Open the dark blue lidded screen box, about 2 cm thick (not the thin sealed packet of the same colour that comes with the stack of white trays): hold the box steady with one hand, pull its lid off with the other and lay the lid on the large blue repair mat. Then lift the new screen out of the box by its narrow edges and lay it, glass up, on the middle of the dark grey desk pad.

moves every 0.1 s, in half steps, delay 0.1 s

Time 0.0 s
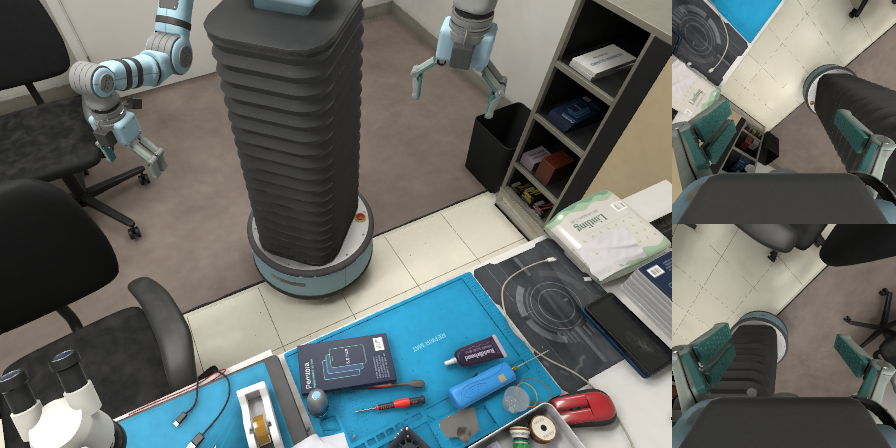C552 R384686439500600500406500534120e404648492 L553631418500600500406500534120e584572470

hold
R506490492494496498500
R518476479484490495500
R528466466475486494500
R533460460470484493500
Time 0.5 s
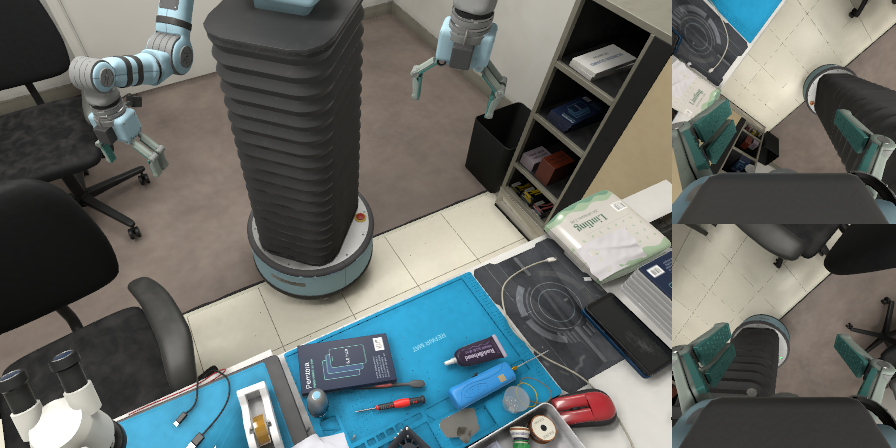C552 R388681434503599488404506527120e404648493 L553631418500600501406500534120e584572470

R534456458468480493500
R534454458466480495500
R533456460466480495500
R534454458466480492500
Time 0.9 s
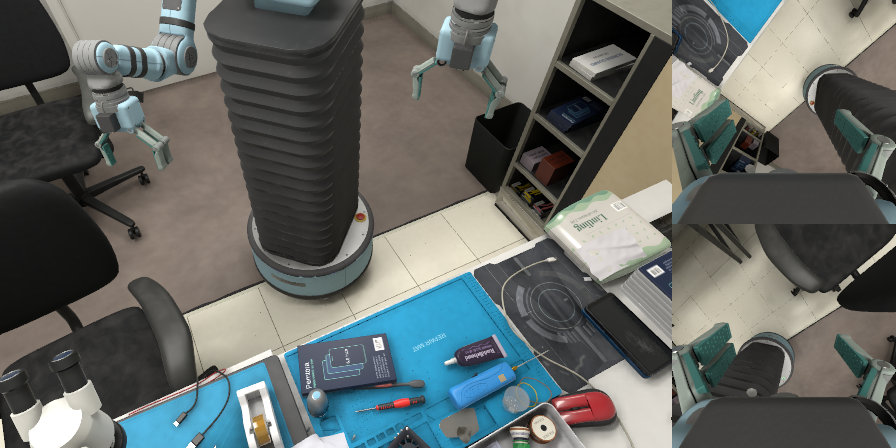C552 R394673426509595470402513513120e407649493 L554631418500600501406500534120e584572470

R534454458466480492500
R534452458465480494500
R536452459465480494500
R536452459465478494500
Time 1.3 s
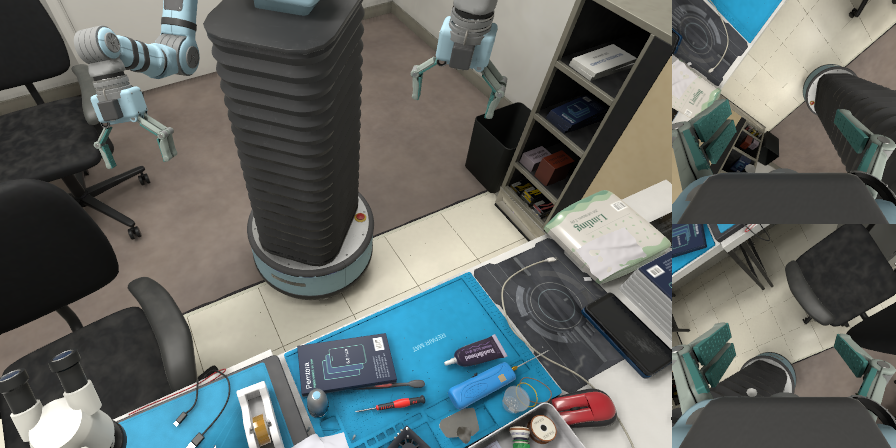C552 R401664418518585450402518495120e408649493 L553631418500600501406500534120e584572470

R537452460466478495500
R536450462466478495500
R536450462465478494500
R538450463466478492500
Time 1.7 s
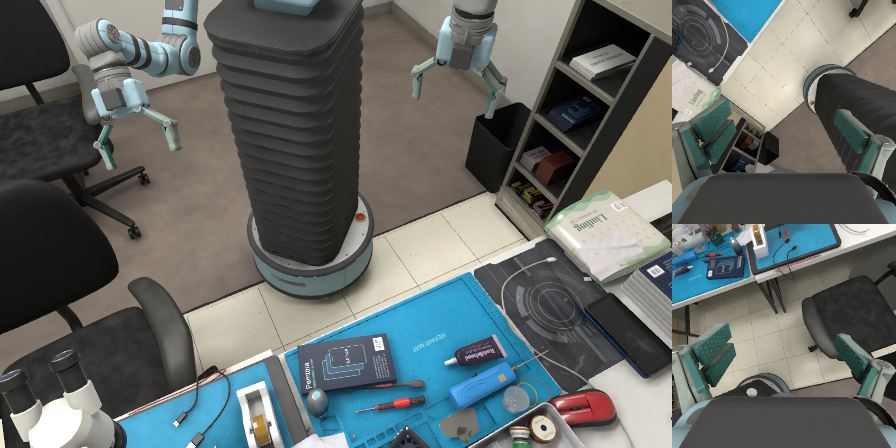C552 R409654410529571436405518476120e408649492 L554631418500600501406500534120e584572470

R538450463466480492500
R538448463466480492500
R539448464466478492500
R538448466466478492500
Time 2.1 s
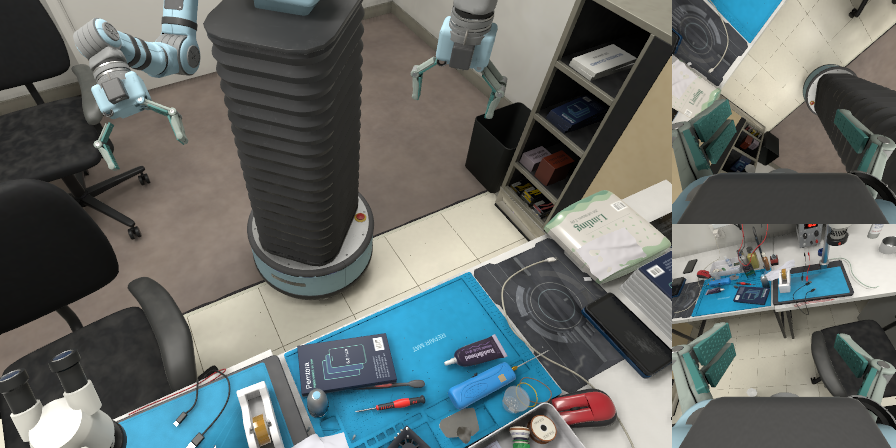C552 R416643402543554427410514458120e409647490 L554631418500600500406500534120e584572470

R537448468466480492500
R537448468466480492500
R537446468463480492500
R538446466463482492500
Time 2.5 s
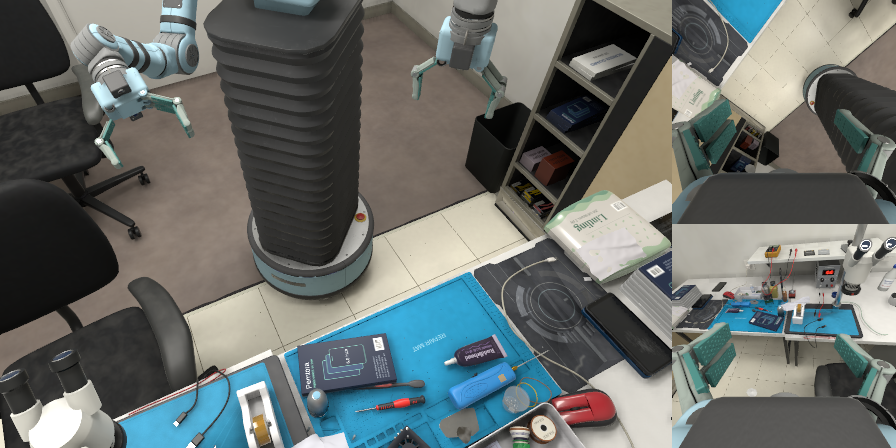C552 R425632394557532424419505441120e409645487 L553631418500600500406500534120e584572470

R537446468464484491500
R537446468466484492500
R533450470468486493500
R529458474470488493500
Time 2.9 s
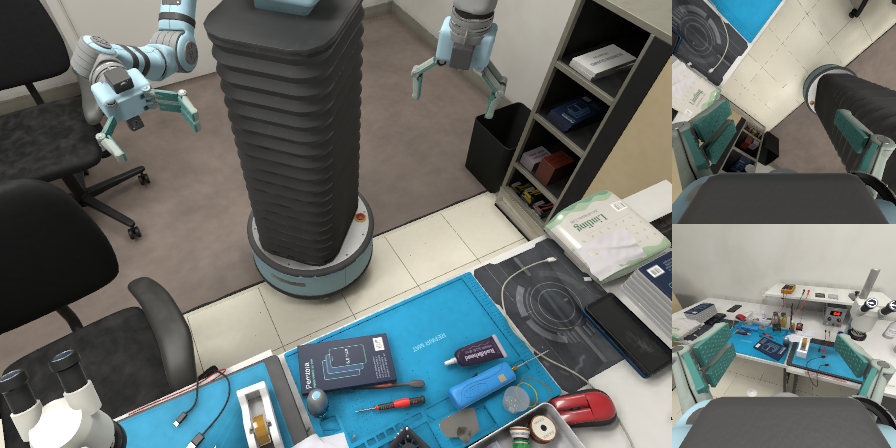C552 R432622388566514426426496433120e410640483 L554631418500600500406500534120e584572470

R519472484479492494500
R508486493
hold
hold
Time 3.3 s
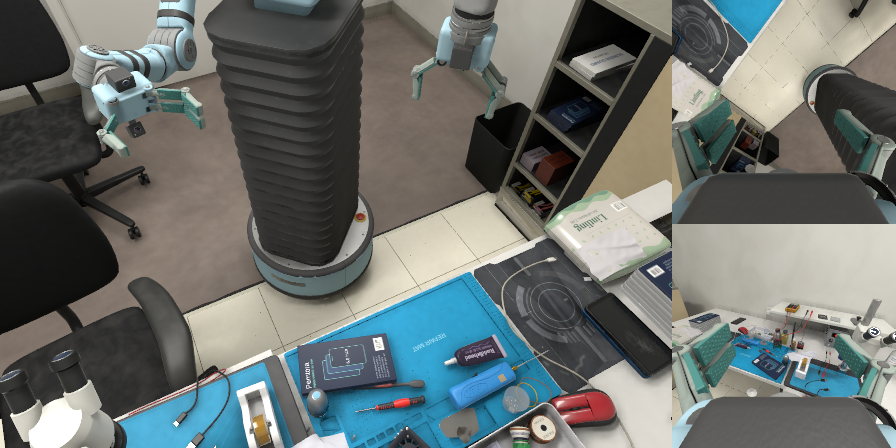C552 R435619386569506428428491431120e411639481 L554631418500600500406500534120e584572470

hold
R500500500 L501498496497500500500
L506498479490502503500
L513494450478508506500
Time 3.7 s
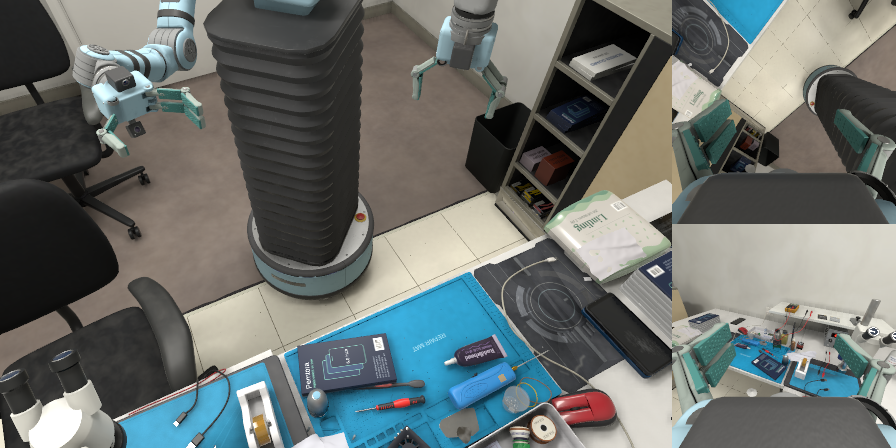C552 R435619386569505428428491431120e411639481 L554631417500600498406500534120e584574470

L524488415463512510500
L535482384450514510500
L547476360440516507500e504590491
L557474348432516501500e490612473
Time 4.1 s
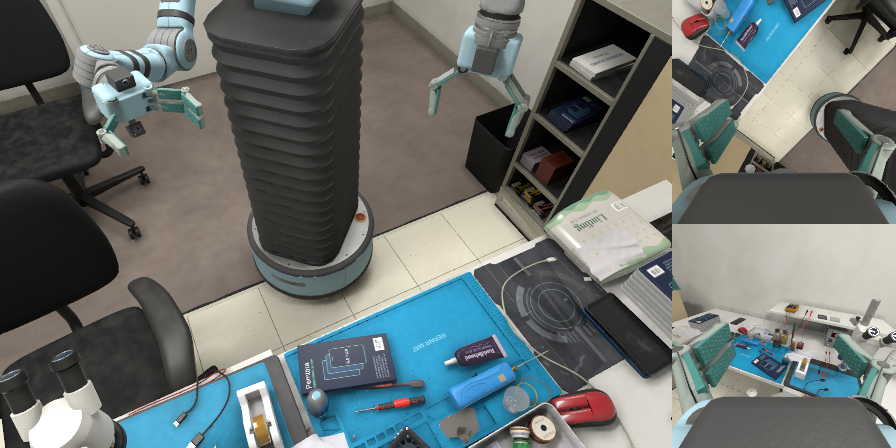C552 R435618386569505428428491431120e411639481 L563627392489592463411507544120e586586470

L557476338429514492500e472624454
L555484334432512481500
L537492338439510472500
L506502345448512463500
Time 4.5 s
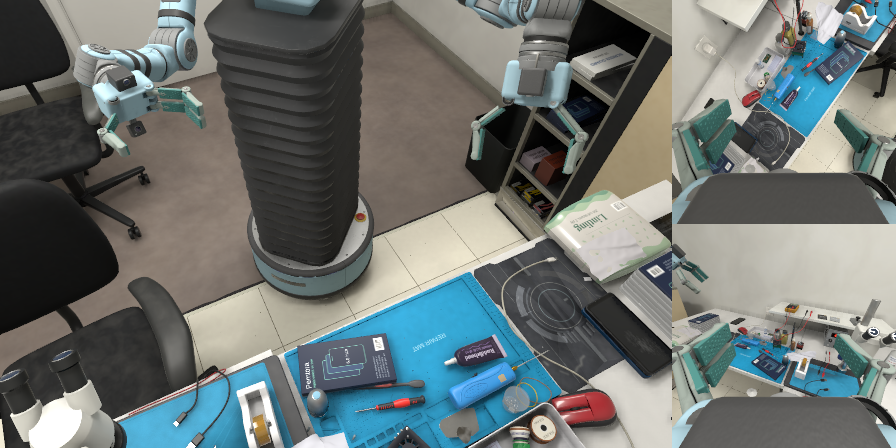C552 R435619386569506427428491431120e411639481 L572625360491571430419535547120e575609456

L468504356459514454500
L425498366470520447500
L387484380477526440500
L361466398481530438500
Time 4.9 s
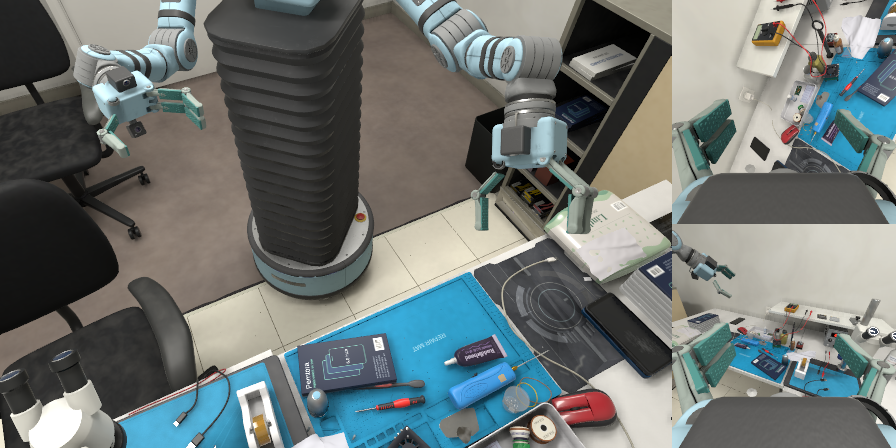C552 R435619386568506427428491431120e411639481 L558625336498560420442564550120e550613437

L348450419484534438500
L353438440486534442500
L368436459487530448500
L396444475488524459500
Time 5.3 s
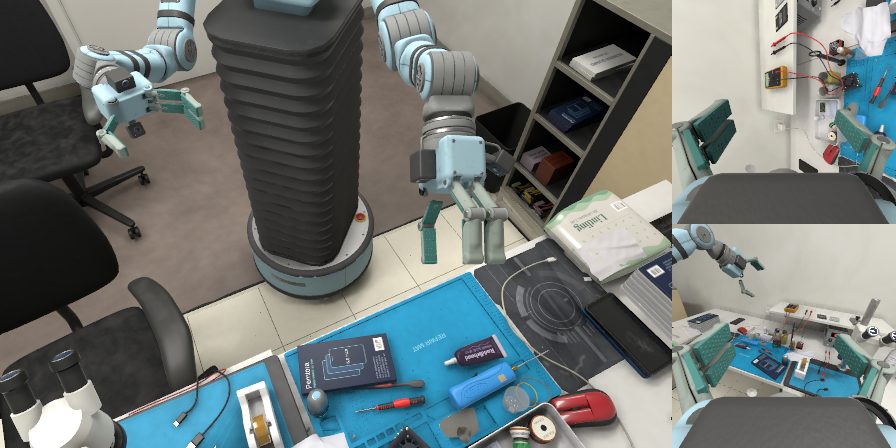C552 R434619386569505427428491431120e411639481 L526613322500553415490585552120e527604428

L432460487492516474500
L468478493497508488500
hold
hold
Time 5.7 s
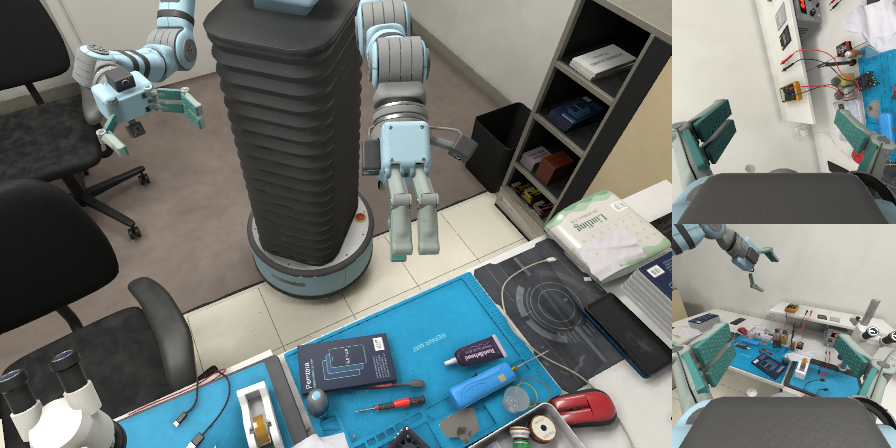C552 R435619386569505428428491431120e411639481 L520609321500551414500586551120e521600427

hold
hold
R499502502 L497502500
R499506502e502508501 L499506502e500512500
R500514500e500518500 L499514502e500520500
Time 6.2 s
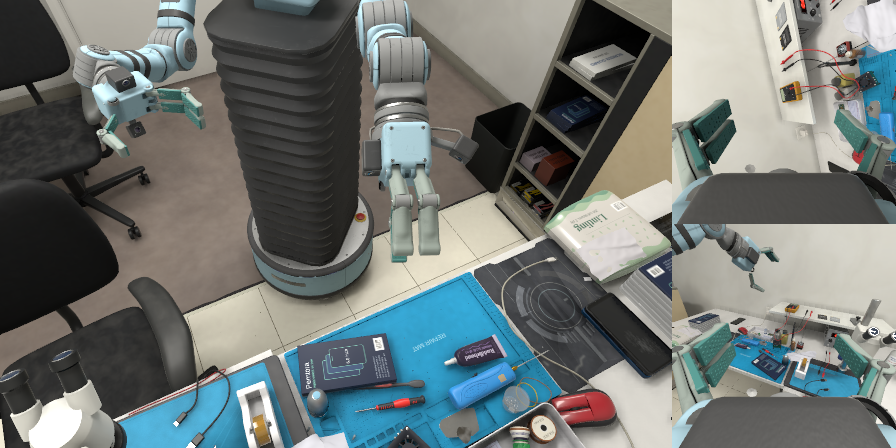C552 R435619386569505428428491431120e411639481 L520610321500551414500586551120e521601427

R500524500e500526500 L500524500e500526500
R500530500e500532500 L500530500e500530500
R500538500e502538501 L500538500e500540500
R500544500e502544501 L500544500e500546500
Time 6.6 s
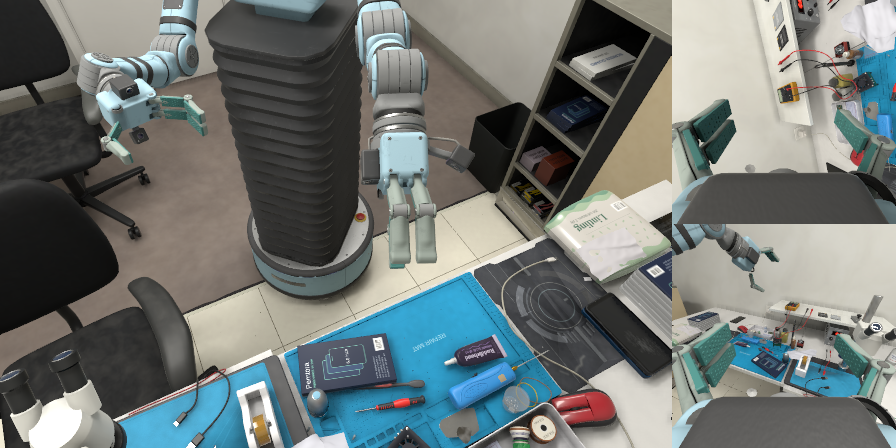C552 R435626386569506428428491431120e411646481 L520616321500551414500586551120e521607427

R500548500e502548501 L500548500e500550500
R500556500e500550503 L500554500e500554500
R500556500e500550503 L500556500e500556500
R499550502e500548503 L500550500e500552500
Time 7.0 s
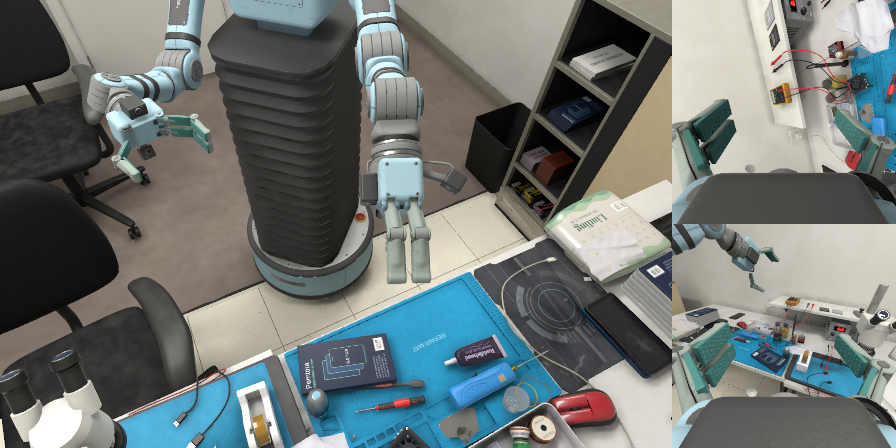C552 R435635386569505428428491431120e411656481 L520626321500551414500586551120e521618427

R499544502e502546501 L500544500e500548500
R500542500e500544500 L500542500e500544500
R500542500e500544500 L499542502e500546500
R500544500e502546501 L499544502e500548500
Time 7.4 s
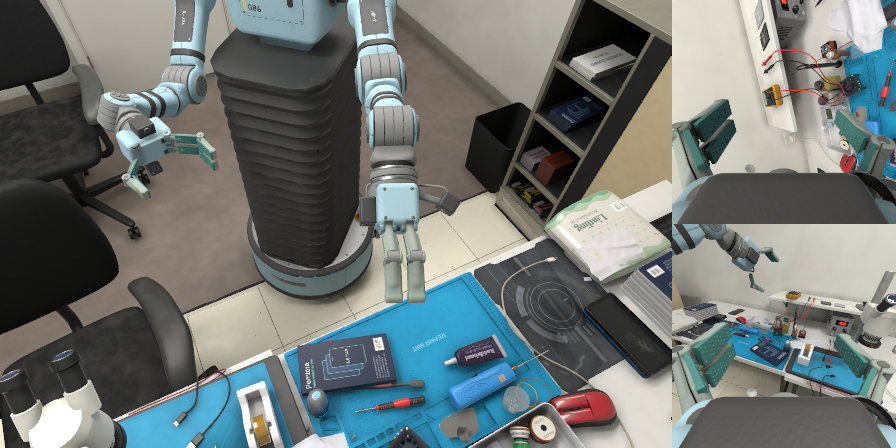C552 R435646386569505428428491431120e411665481 L520637321500550414500586550120e521627427

R500544500e502546501 L500544500e500546500
R500548500e502548501 L500546500e500548500
R499548502e502548501 L500546500e500548500
R499546502e500546503 L500546500e500548500
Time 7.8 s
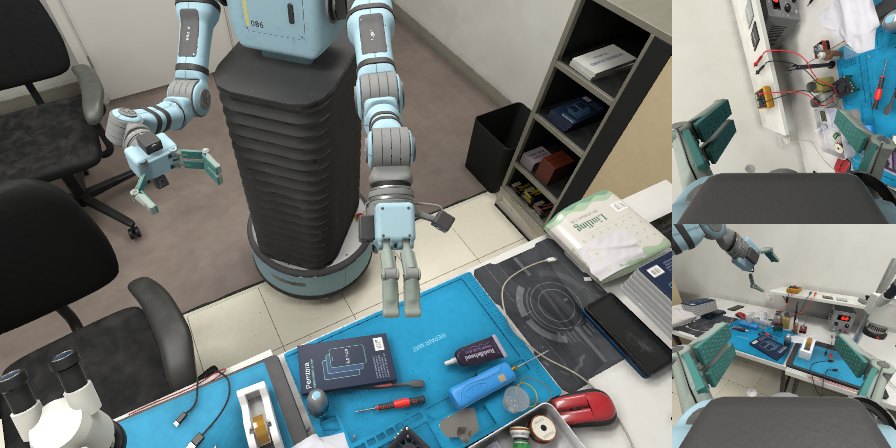C552 R435655386569505428428491431120e411675481 L520645321500551414500586551120e521637427

R500544500e502546501 L500546500e500548500
R500544500e502546501 L500544500e500548500
R502548501e502548501 L500548500e500550500
R500544500e502546501 L500544500e500548500
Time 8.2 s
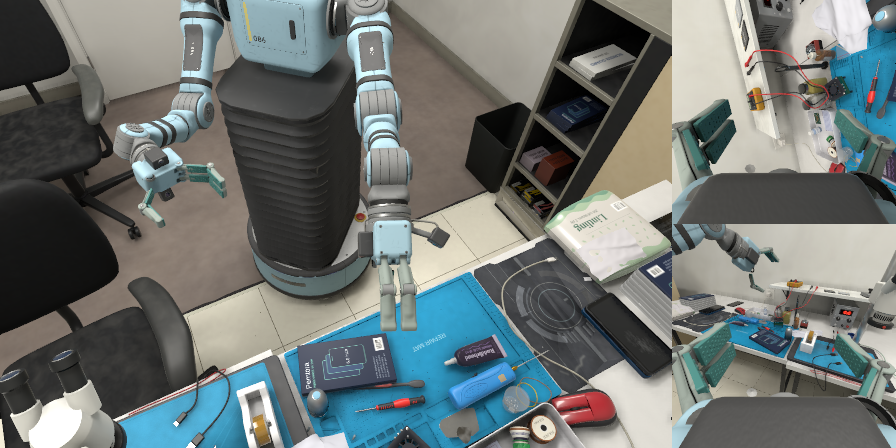C552 R435664386569505428428491431120e411684481 L520655321500550414500586550120e521646427

R500546500e500548500 L499546502e500550500
R499546502e500546500 L500544500e500548500
R499550502e500548503 L500548500e500550500
R500546500e502546501 L500546500e500548500
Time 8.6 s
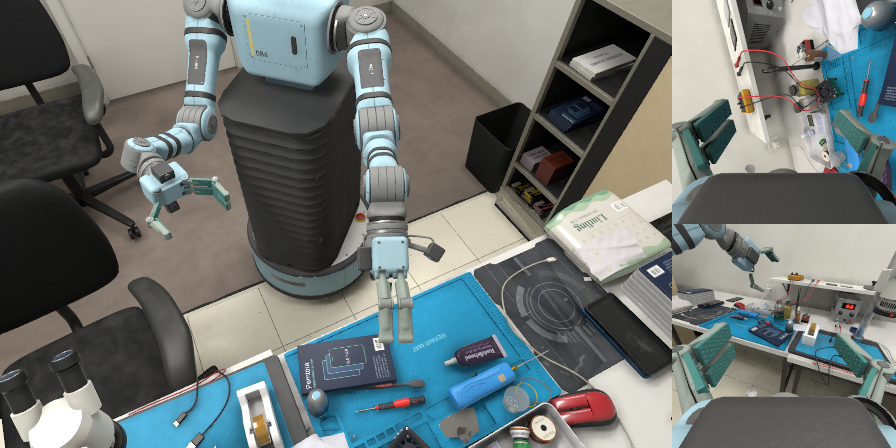C552 R435675386569505428428491431120e411694482 L520666321500550414500586550120e521656427

R500546500e502546501 L500546500e500548500
R500546500e500546500 L500546500e500548500
R500546500e500548500 L500546500e500550500
R500546500e502548501 L500548500e500550500
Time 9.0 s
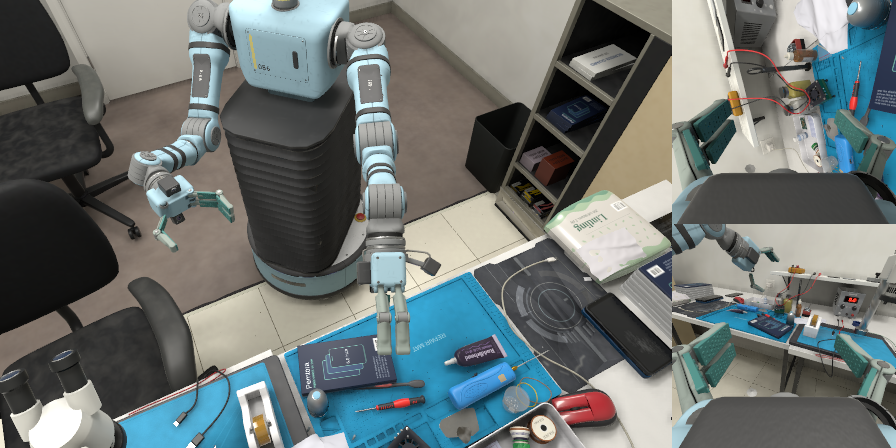C552 R435684386569505428428491431120e411704481 L520674321500550414500586550120e521666427

R500548500e502550501 L500548500e500552500
R500548500e502550501 L500548500e500552500
R499548502e502550501 L500548500e500552500
R499548502e500550503 L499548502e500550500
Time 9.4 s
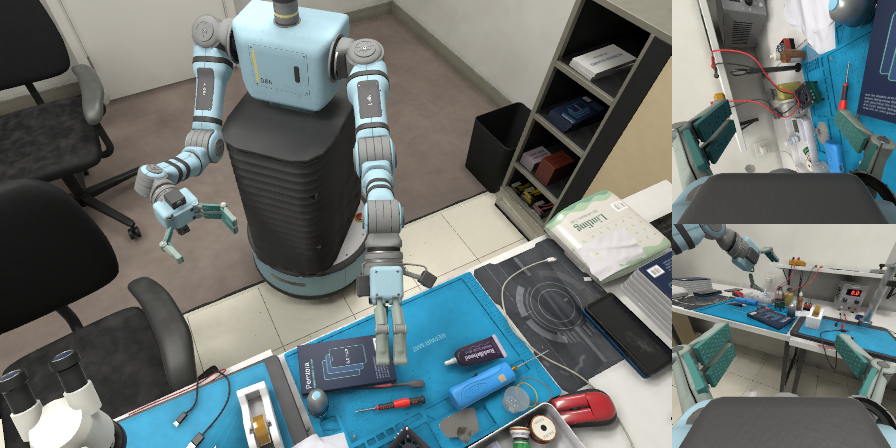C552 R435695386569505428428491431120e411714481 L520686321500550414500586550120e521676427

R500546500e502548501 L500544500e500548500
R500542500e501546498 L500540500e500544500
R500538500e501546498 L502536501e498542499
R500526500e501534498 L500528500e500534500
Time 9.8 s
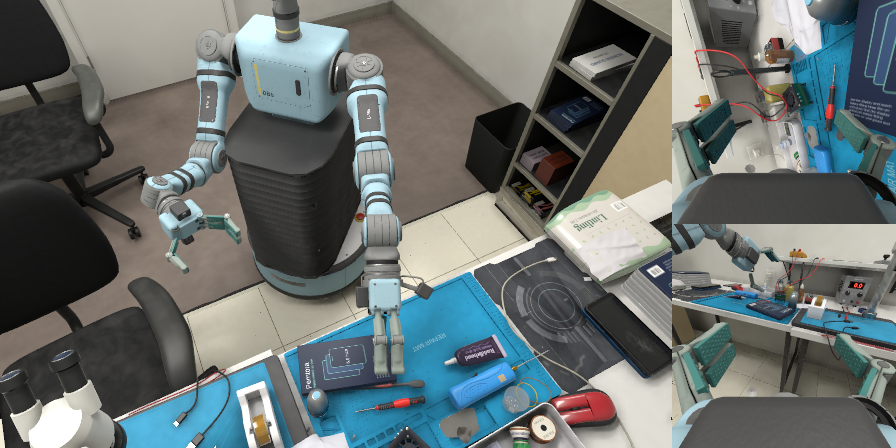C552 R435704386569505428428491431120e411724481 L520694321500551414500586551120e521685427

R502518501e500522500 L500520500
R500512503 L499512502
hold
hold
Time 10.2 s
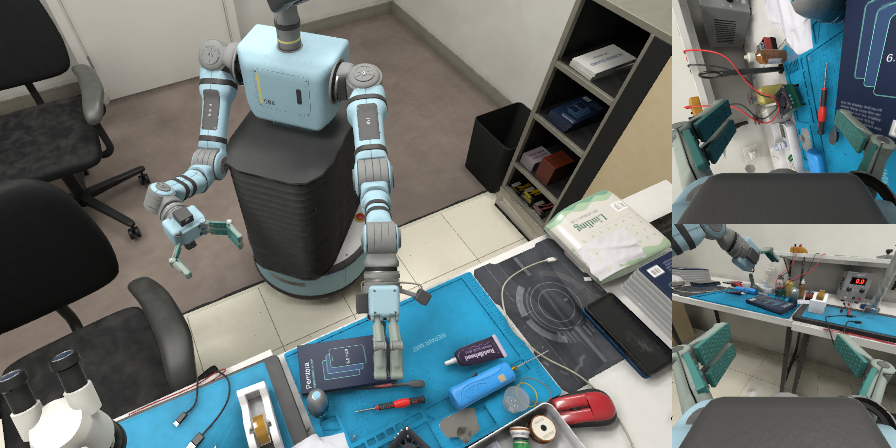C552 R435706386569505428428491431120e411727481 L520697321500550414500586550120e521688427

L500502500
hold
hold
R500500500 L500510500500500500475
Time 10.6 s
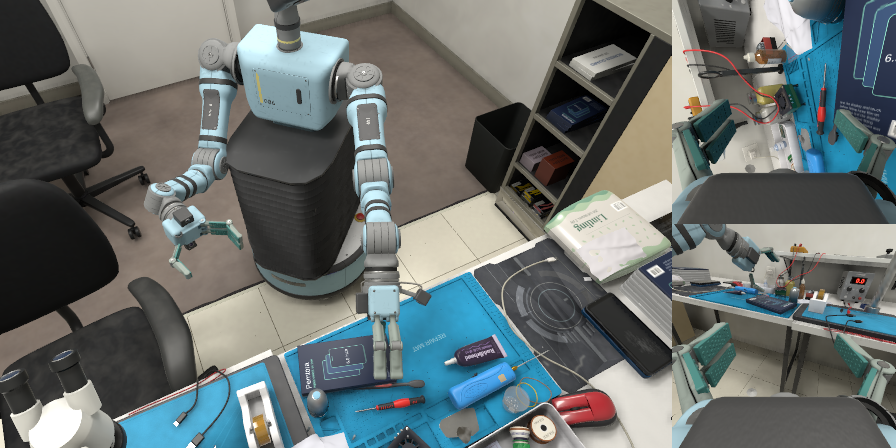C552 R435706386569505428428491431120e411727481 L520697321500551414500586551120e521688427

L500518500503500500460
L501524498506500499460
L501522498506500499460
L500522500504500501463
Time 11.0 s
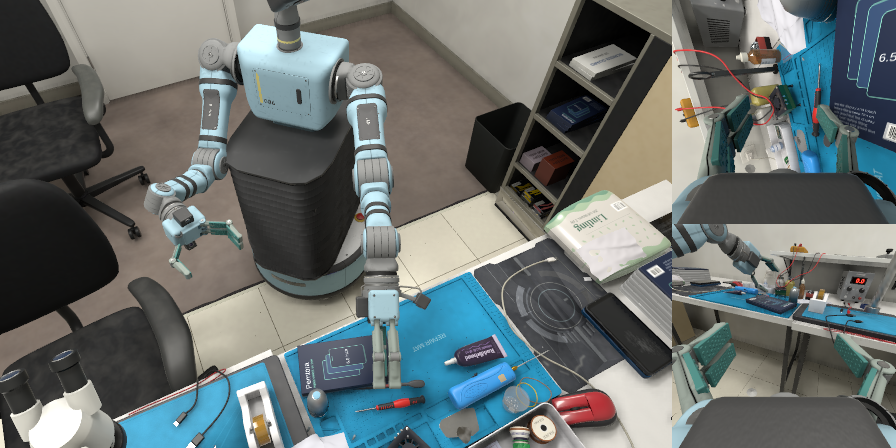C552 R435706386569505428428491431120e411727481 L520701320500553415500585553063e521687427

L500522500504498501460
L501524498504498501469
L501524498506500499466
L502524501
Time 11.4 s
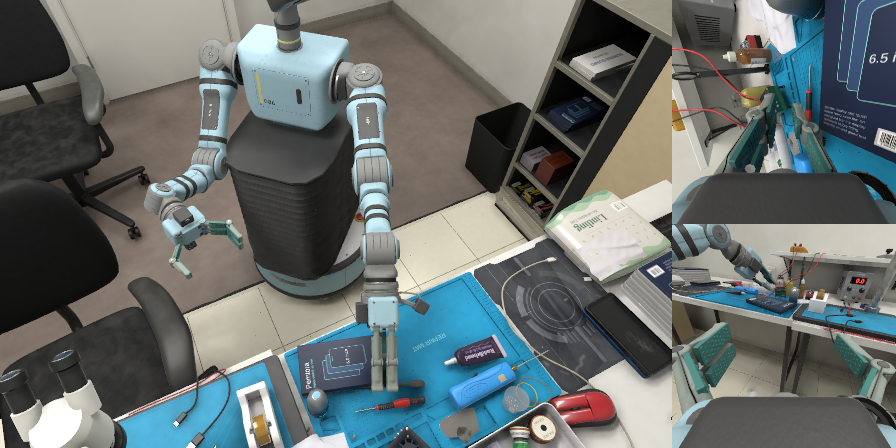C552 R435706386569505428428491431120e411727481 L520707320501556417500583556005e520686427

L502524501503500500500
L500528500503500500500
L500532500
L500532503503500500500
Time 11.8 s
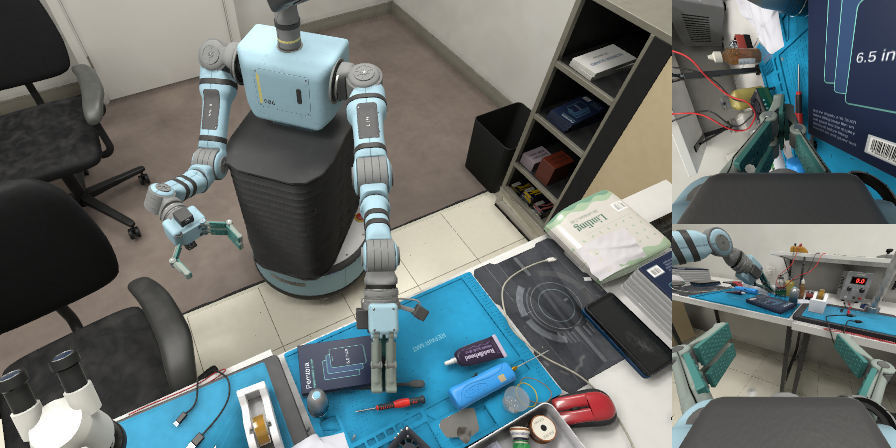C552 R435706386569505428428491431120e411727481 L520713320501557418500582557000e520686427

L500528507506498502500
R500500500 L501518518514494501500
L503508530522490501500
L504506538524488501500
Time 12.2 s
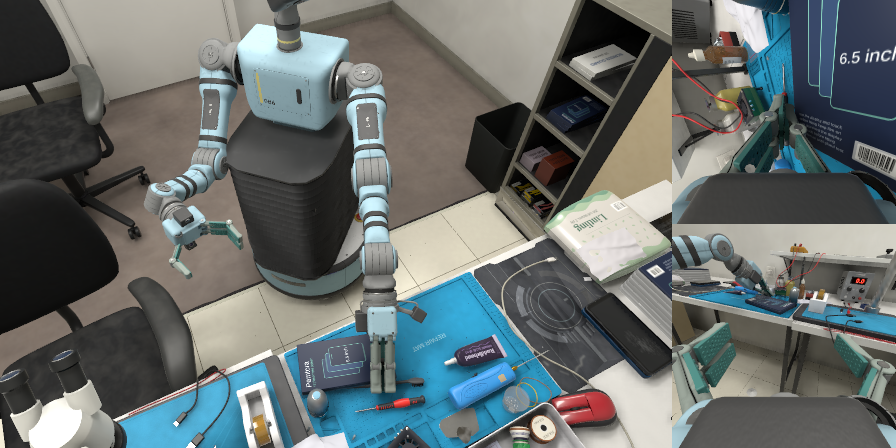C552 R435706386569505428428491431120e411726481 L521716324504566425496575566000e520687427

L504506538526486502500
L501504538526486502500
L497502540526486502500
L494502541523486502500
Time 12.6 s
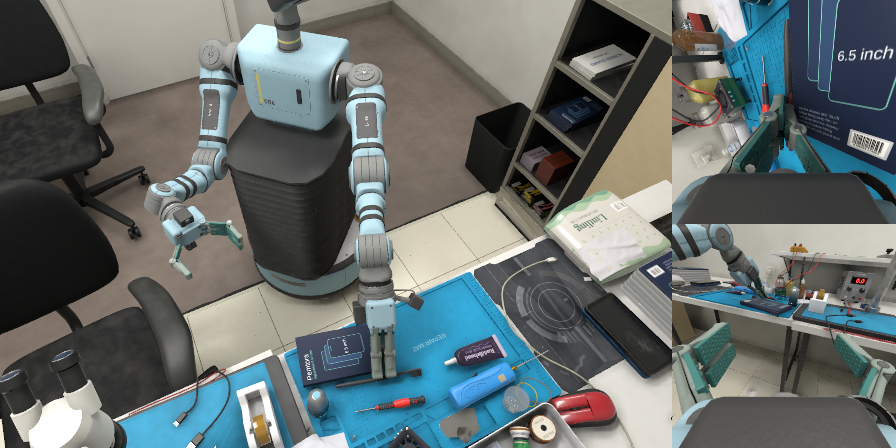C552 R435706386569505428428491431120e411726481 L521716332510577437488564576000e518685427

L496502539520486503500
L496502535513488502500
L494498528509490502500
L494476518504494501500
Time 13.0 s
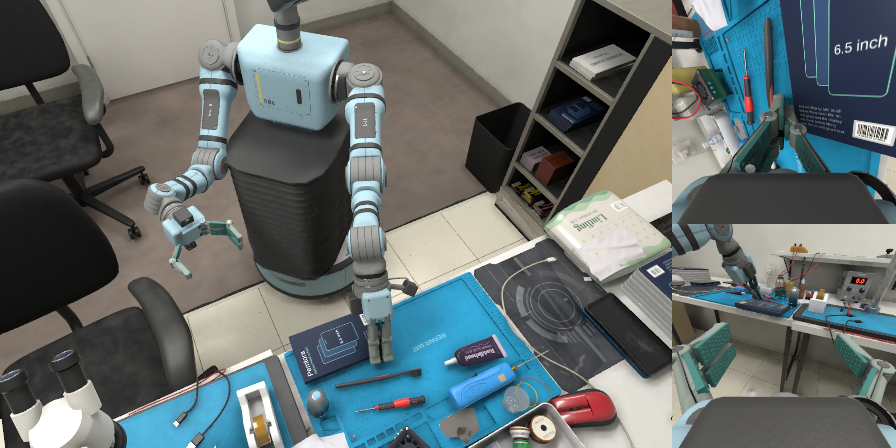C552 R435706386569505428428491431120e411727481 L520716338513582444482557580000e517687427

L496454509503498502514
L491454506503498512500
L485466506503498522533
L477482508506498529500
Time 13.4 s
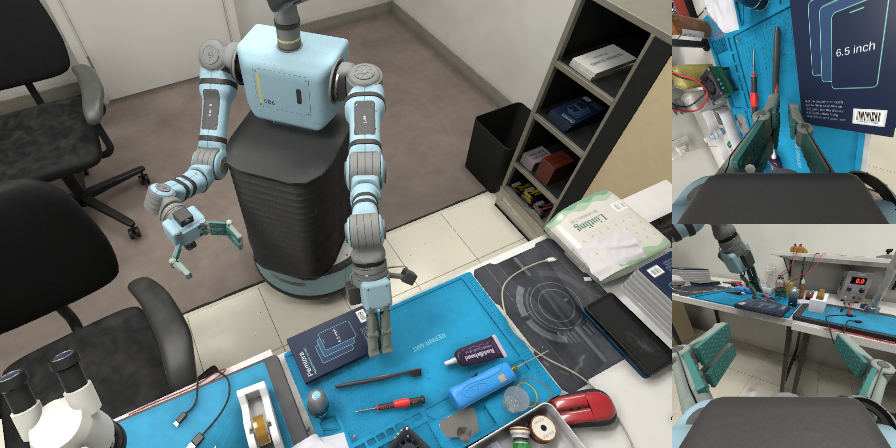C552 R435706386569505428428491431120e411727481 L518708339505584446474553581033e517681427

L474492508506498535523
L472498507507498538500
L472498507507498538529
L472496507507498538500
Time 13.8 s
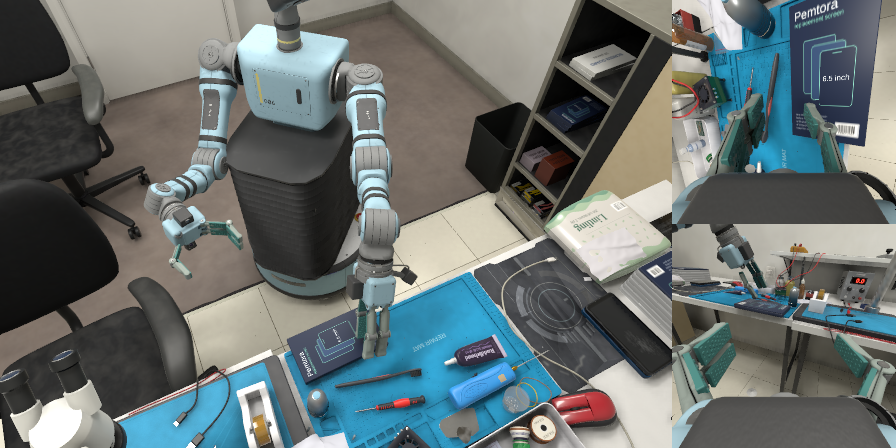C552 R435706386569505428428491431120e411727481 L513707341487586450462542582060e520677427

L474496508507498538529
L474496508507498538500
L473496510507498538530
L471496508506498539500
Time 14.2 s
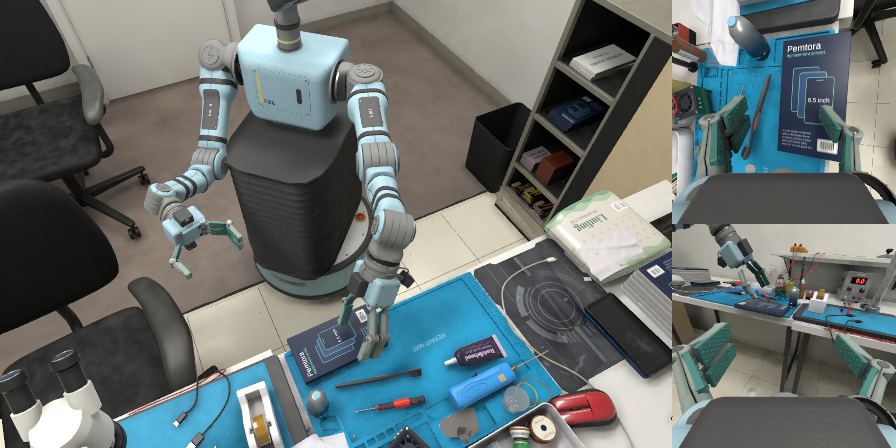C552 R435706386569505428428491431120e411727481 L507706342466582454451527583096e523675427

L474498508505498536524
L478498506506500532500
L481498506505500526500
L486498505502500517500
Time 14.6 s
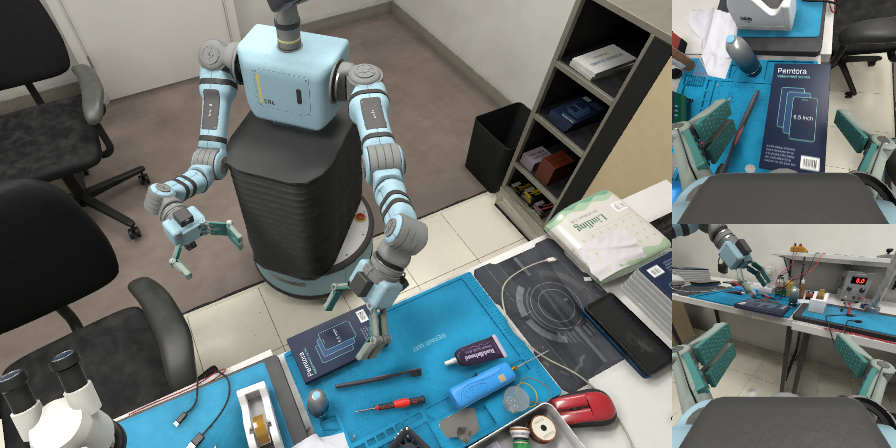C552 R435706386569505428428491431120e411727481 L502706343449574457446512583120e526676427

hold
hold
hold
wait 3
L504508505498508503500
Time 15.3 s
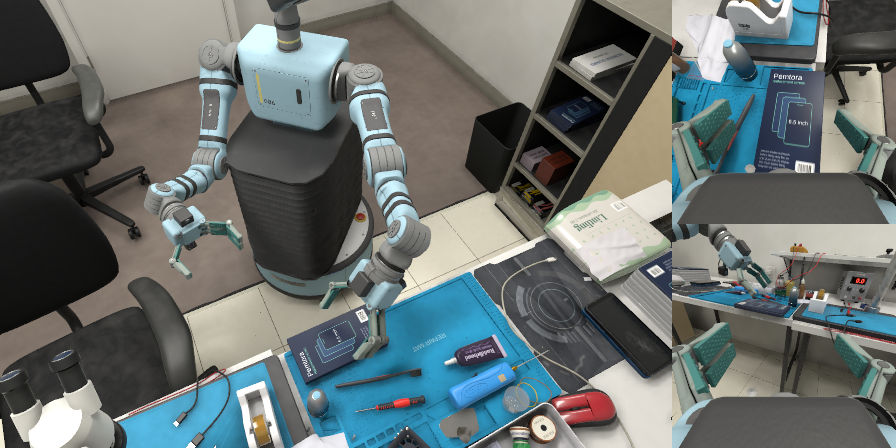C552 R435706386569505428428491431120e411727481 L502706344447573457446510583120e527678427

L509516512495518504500
L511528516494522505500
L509534514494518505500
L506542509496512505500
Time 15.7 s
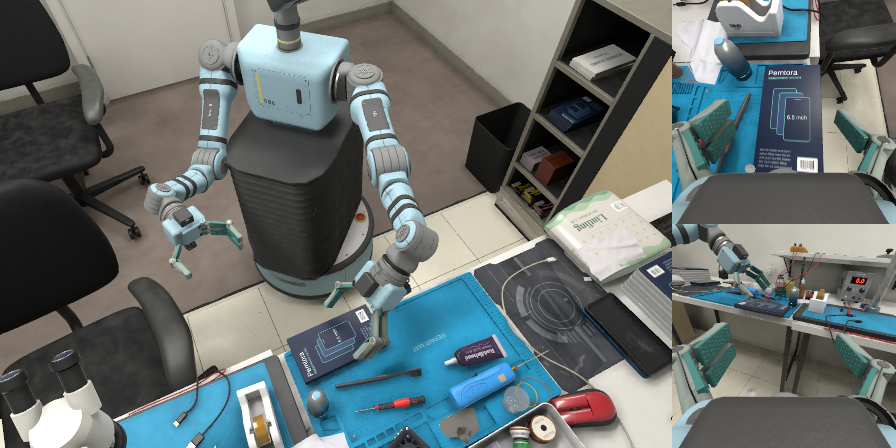C552 R435706386569505428428491431120e411727481 L503711346440569461456512589120e530681427

L502540504499504502500
L499526502
L500510500
hold
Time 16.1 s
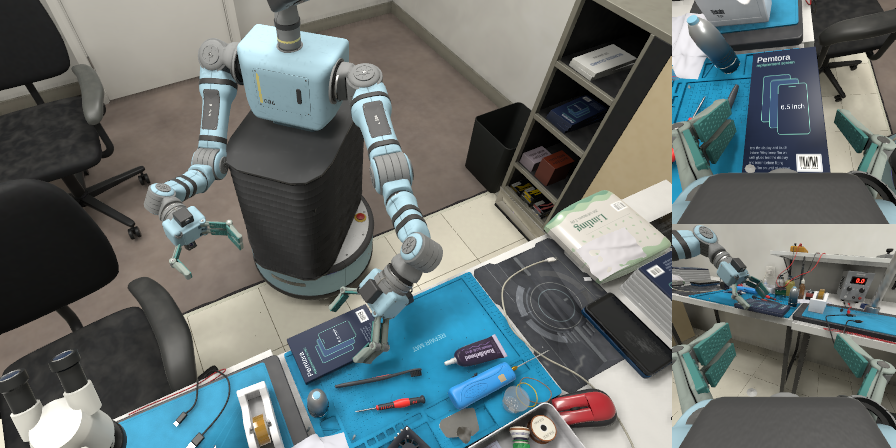C552 R435706386569506428428491431120e411727481 L504717346438569462458513590120e531685428

L500500500500500500474
hold
hold
hold
